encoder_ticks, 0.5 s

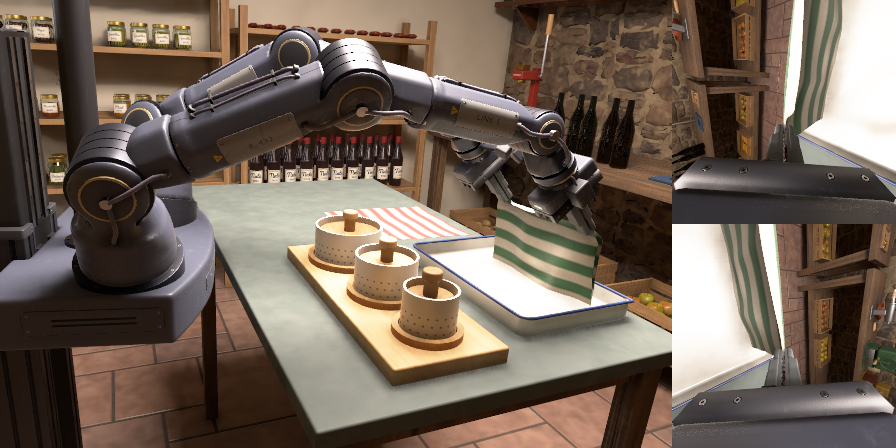R joints 0 65 11 39 -30 37 -91, 818 -161 155, 66 14 -74, 73 15 67, 2. L joints -29 69 -26 47 -26 38 -44, 773 50 155, 65 14 -74, -73 -16 -67, 2. Torso joints 538. Base. Camera 224 -939 417, 18 93 -31, 98 -18 5
2051,2790,2172,2496,1711,2468,1013,2,1721,2831,1756,2580,1757,2484,1553,2,538,0,0,2048

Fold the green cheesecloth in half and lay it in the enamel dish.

2069,2731,2131,2688,1695,2399,1066,4,1682,2809,1750,2736,1757,2428,1607,4,538,0,0,2048
